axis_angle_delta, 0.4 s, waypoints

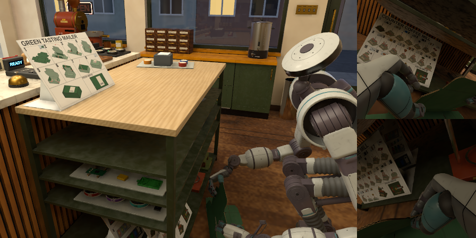R 620 -77 162, -16 87 -47, 95 -1 -32, 1, tips 18 42 154, 27 57 151, 7 71 156. L 517 191 181, 32 -81 -49, -95 -28 -14, 38, tips 22 -29 153, 30 -87 154, 6 -87 154. Base. Camera 469 1294 1240, 26 -88 -39, -96 -29 1

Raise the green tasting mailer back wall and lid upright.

right position: -0.1 -0.1 -0.4; rotation: -0.21 0.98 -0.07 0.8; gripper: 0.0; thumb: 1.0 3.1 -1.2; index: 0.1 -0.9 -0.4; middle: 0.0 -1.6 -0.7
left position: 3.0 -6.3 -1.6; rotation: -0.20 0.88 -0.42 0.3; gripper: 3.8; thumb: 0.0 0.0 0.0; index: 0.0 0.0 0.0; middle: 0.0 0.0 0.0
base: 0.0 0.0 0.0
